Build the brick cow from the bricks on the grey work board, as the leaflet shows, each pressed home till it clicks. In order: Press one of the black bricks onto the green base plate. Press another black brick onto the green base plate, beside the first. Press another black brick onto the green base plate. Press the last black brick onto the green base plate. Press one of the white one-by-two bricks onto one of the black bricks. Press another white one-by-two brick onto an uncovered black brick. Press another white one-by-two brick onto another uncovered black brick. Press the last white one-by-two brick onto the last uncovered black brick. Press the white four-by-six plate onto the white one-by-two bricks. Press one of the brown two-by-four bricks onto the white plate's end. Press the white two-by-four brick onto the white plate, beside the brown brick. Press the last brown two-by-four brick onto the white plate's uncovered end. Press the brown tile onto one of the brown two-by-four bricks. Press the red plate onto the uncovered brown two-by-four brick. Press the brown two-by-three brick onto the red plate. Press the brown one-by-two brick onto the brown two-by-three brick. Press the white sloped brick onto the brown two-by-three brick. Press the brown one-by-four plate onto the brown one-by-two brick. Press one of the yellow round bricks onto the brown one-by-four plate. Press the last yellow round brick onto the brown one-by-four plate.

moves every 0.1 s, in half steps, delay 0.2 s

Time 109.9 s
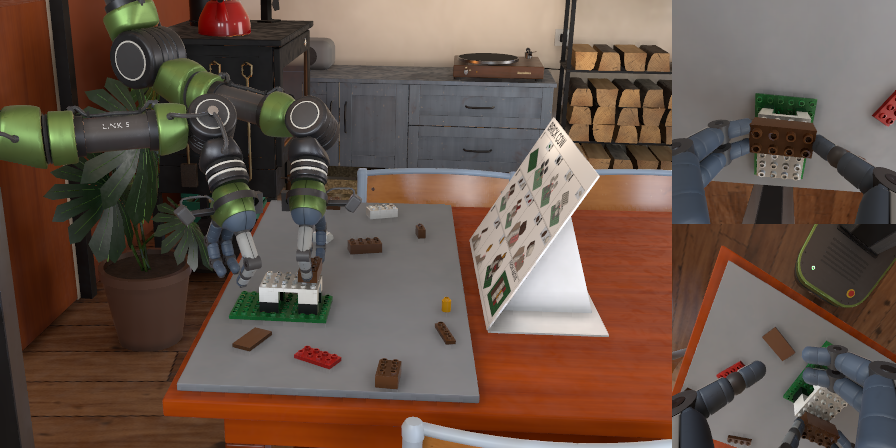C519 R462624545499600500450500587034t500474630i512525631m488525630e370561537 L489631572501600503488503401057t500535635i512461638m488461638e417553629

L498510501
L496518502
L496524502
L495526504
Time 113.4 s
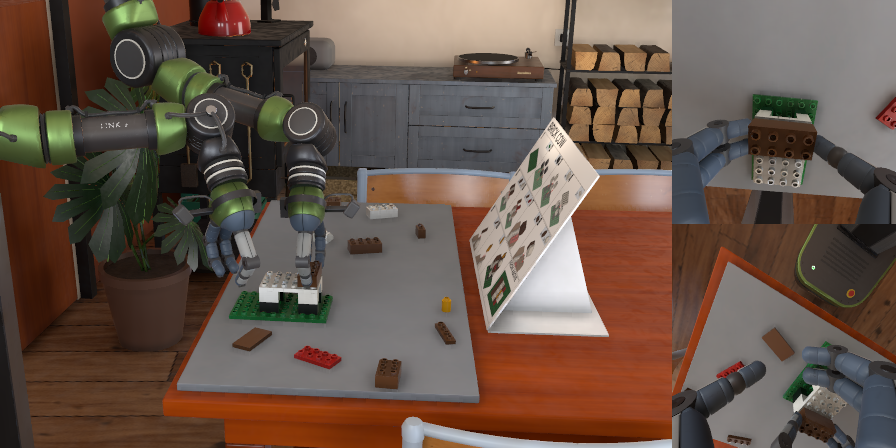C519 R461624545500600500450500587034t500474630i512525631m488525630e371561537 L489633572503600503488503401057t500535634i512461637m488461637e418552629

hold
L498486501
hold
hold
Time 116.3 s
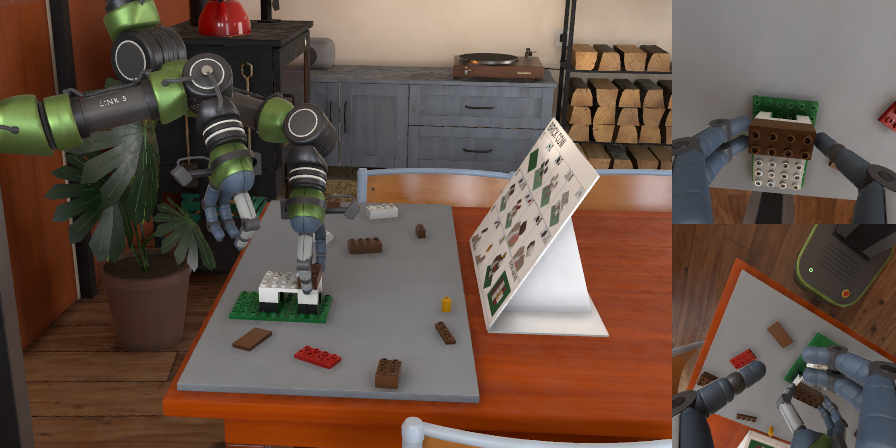C519 R462609545500600500450500587034t500474630i512525631m488525630e370561537 L490633572503600504488504401068t500541643i512456645m488455645e418553629

L498448501m500501500
Lt500501500
hold
hold
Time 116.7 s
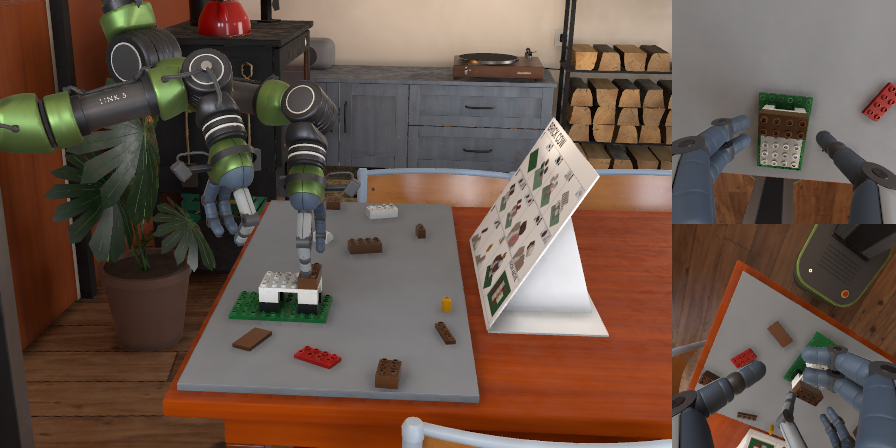C519 R462608545499600500450500587034t500474630i512525631m488525630e370561537 L490623572504600504488504401071t500544646i512456647m488456647e415554630

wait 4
R497500504
hold
hold
R498498501
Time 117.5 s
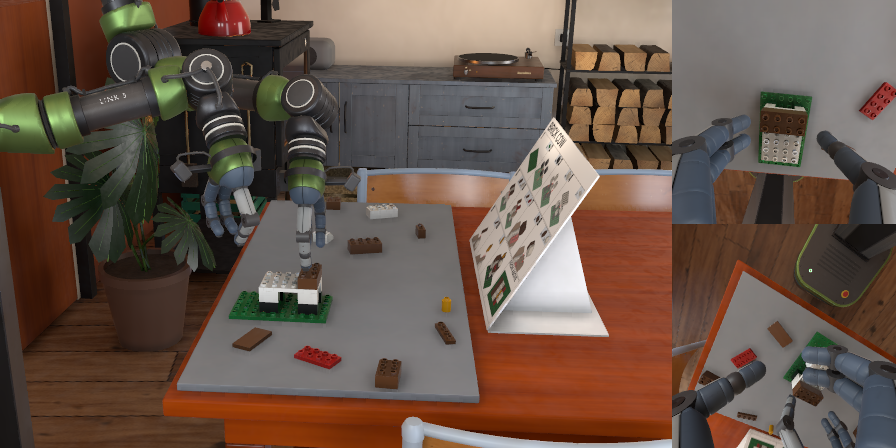C519 R462608545499600500450500587034t500474630i512525631m488525630e370561537 L489622572503600504488504401072t500545646i512456647m488456647e415554630

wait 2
B501497500
B505487500
B511473500
B517459500
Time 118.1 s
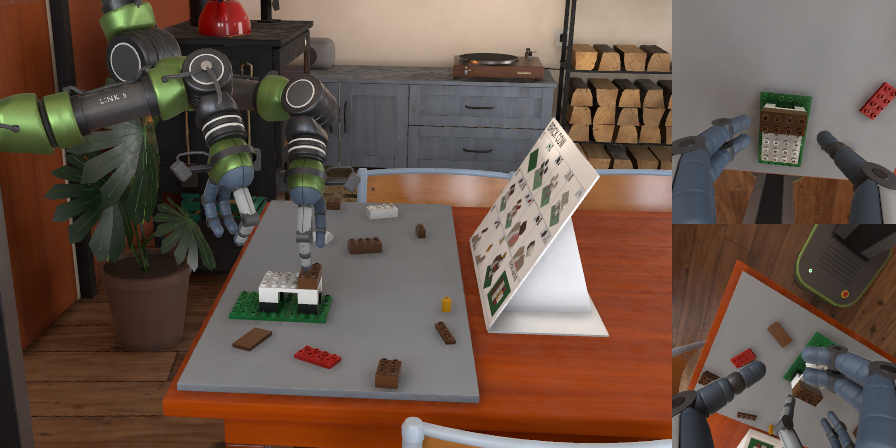C519 R462608545499600500450500587034t500474630i512525631m488525630e370561537 L490622572503600504488504401072t500545646i512456647m488456647e415554630

B521449500
B524444500
B524443500
B522447500
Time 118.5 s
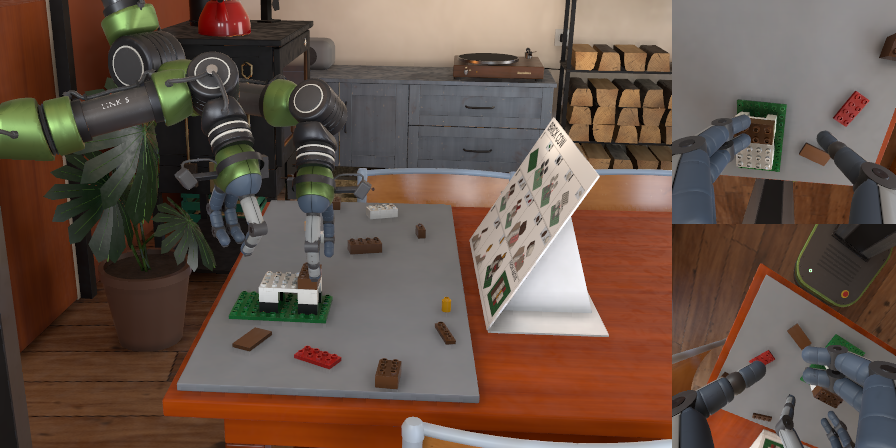C519 R466608530500600499450500587034t500474630i512525631m488525630e375561522 L494622557503600503488504401072t500545646i512456647m488456647e420553614

B519454500
B515466500
B509479500
hold
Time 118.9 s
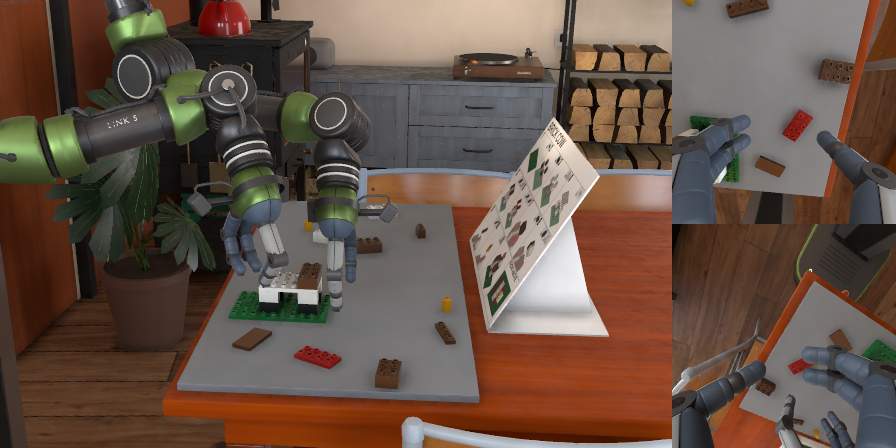C519 R474608506499600500450499587034t500474630i512525631m488525630e382561499 L502622533503600504488505401072t500545646i512456647m488456647e427554592

hold
hold
hold
hold
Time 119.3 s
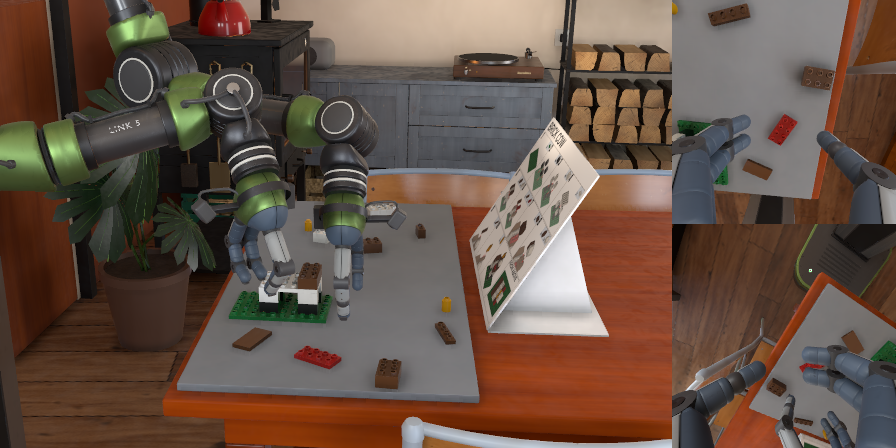C519 R475608501499600500450500587034t500474630i512525631m488525630e384561493 L503622528503600504488504401072t500545646i512456647m488456647e429554586

hold
hold
hold
hold
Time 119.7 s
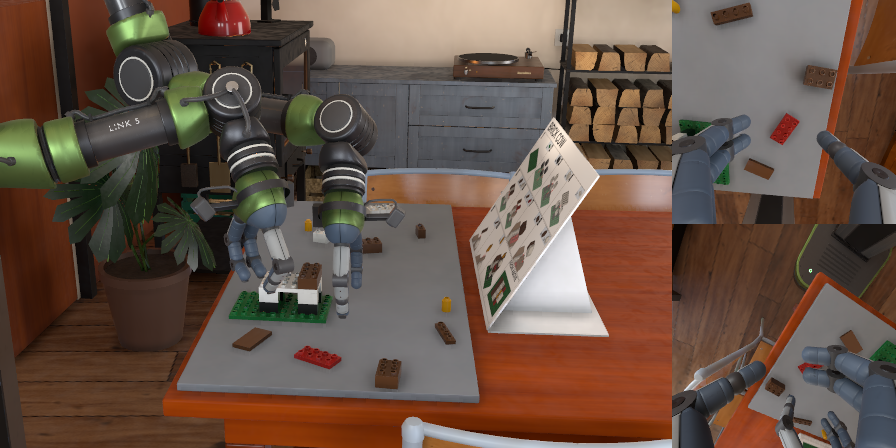C519 R475608501499600500450500587034t500474630i512525631m488525630e384561494 L503622528503600504488504401072t500545646i512456647m488456647e429554586

hold
hold
hold
hold
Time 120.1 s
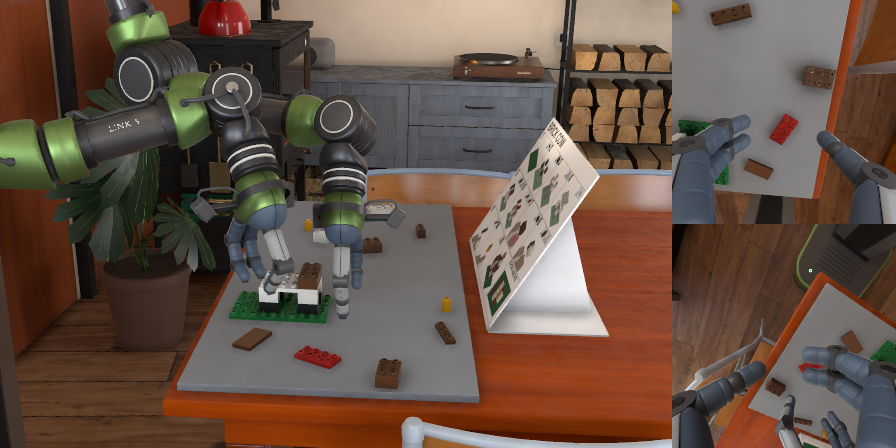C519 R475608501500600500450500587034t500474630i512525631m488525630e384561493 L503622528503600504488504401072t500545646i512456647m488456647e429554586

R498502501 L498502501
R498512501e503514501 L498512501e502514499
R498530501e502532499 L496530502e502532499
R498550501e500548500 L498550501e502548499
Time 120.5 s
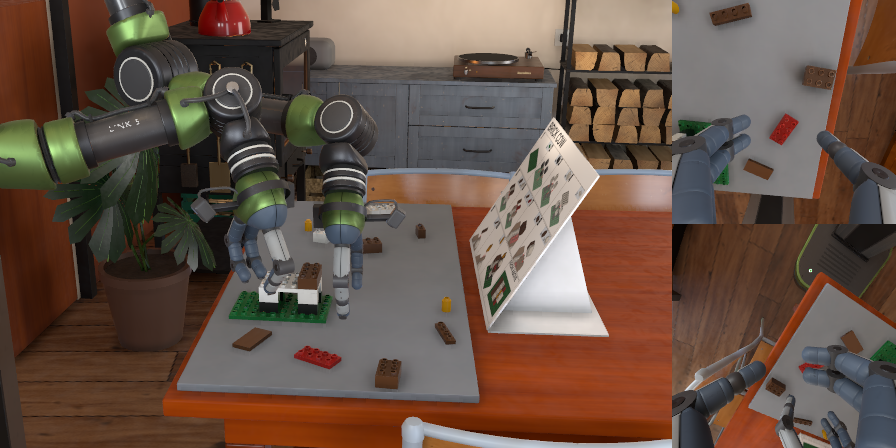C519 R475608501499600500450500587034t500474630i512525631m488525630e384561493 L503622528503600504488504401072t500545646i512456647m488456647e429554586

R498562501e500556500 L498562501e504554498
R498566501e500558500 L500566500e504556498
R498560501e500558500 L498558501e502556499
R498544501e503554501 L498542501e500554500
